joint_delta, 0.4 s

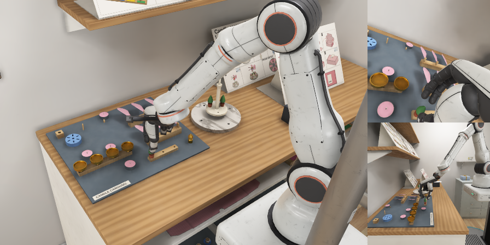R joints -20 17 127 -91 28 116, 601 116 88, 8 5 -100, 90 -44 5, 30, tips 21 41 176, 34 92 178, 9 92 178, -14 57 94, -30 55 84. Torso joints 585. Base. Camera -215 617 898, 63 -49 -60, -59 -80 4

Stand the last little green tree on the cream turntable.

R501542499411499597500t500500500r500500499l500500500 B500500500
